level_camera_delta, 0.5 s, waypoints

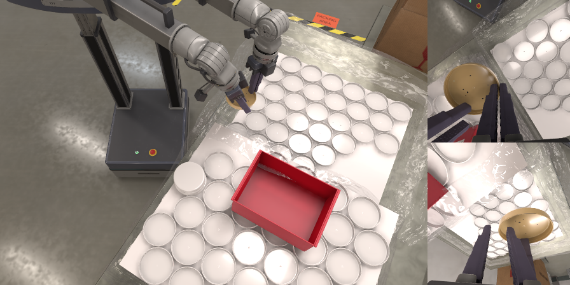R 85 793 523, 39 92 8, -30 4 95, 26. L 116 810 594, -11 99 -8, 83 13 55, 3. Camera 2030, -1 89 45, 100 1 0

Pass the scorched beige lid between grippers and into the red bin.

R501509500496500511500 L500500500500499500497
